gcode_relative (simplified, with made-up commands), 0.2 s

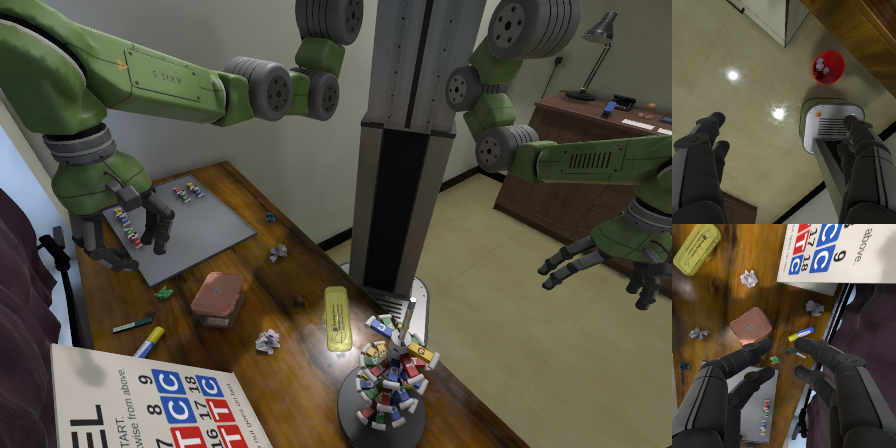R 603 -328 262, 0 1 -100, 93 -36 -1, 23, tips 18 -20 146, 18 19 146, -18 20 147, -18 -19 146. L 359 389 156, 0 0 -100, 0 -100 0, 126, tips 18 74 147, 18 -74 147, -18 -74 147, -18 74 147. Base. Camera 840 27 579, -76 -19 -63, -27 96 3

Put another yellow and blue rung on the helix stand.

T1 G91 G1 X-13.4 Y-52.5 Z-19.5 A0.0 B-0.1 C-0.2 S23.2
